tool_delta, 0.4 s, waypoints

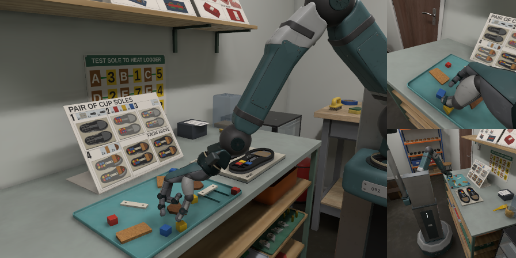R -55 373 620, -25 88 -40, -86 -1 51, 17, tips 15 25 124, 15 69 125, 6 43 74. Base. Camera 422, 0 25 97, 100 0 0

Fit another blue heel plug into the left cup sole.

R501499501500500500501t500501500i500500500m500500500 B500500500
